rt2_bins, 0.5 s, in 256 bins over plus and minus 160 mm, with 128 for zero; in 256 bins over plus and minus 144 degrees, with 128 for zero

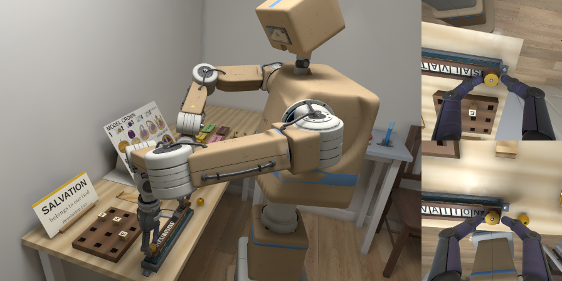R 345 -38 78, 0 0 -100, -20 -98 0, 34, tips 0 -25 146, 0 25 146. L 406 197 78, 0 -1 -100, 5 100 -1, 33, tips 0 25 146, 0 -24 146. Base. Camera 199 814 725, 7 -91 -42, -99 -9 4

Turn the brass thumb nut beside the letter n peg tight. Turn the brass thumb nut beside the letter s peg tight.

0 128 128 128 128 128 129 186 128 128 128 128 128 128 128 128 128 128 128 131 189 128 128 128 128 128 128 128 128 128
